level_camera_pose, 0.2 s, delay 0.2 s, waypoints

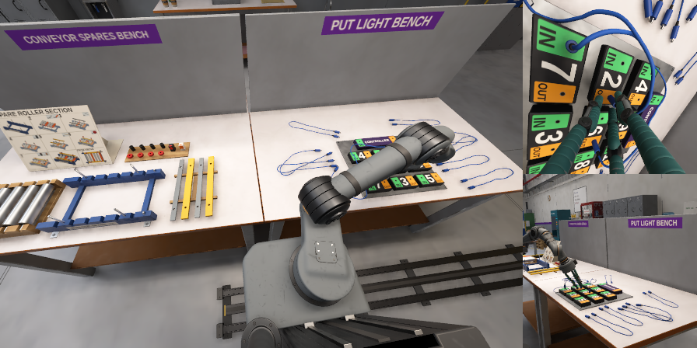R 589 735 562, -3 89 45, -92 -20 33, 28. Base. Head -8 55. Camera 786, 0 82 57, 100 0 0
R647684391497589545408480533028 B500500500 E500500

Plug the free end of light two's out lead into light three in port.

R647677388497589545408481533029 E499500
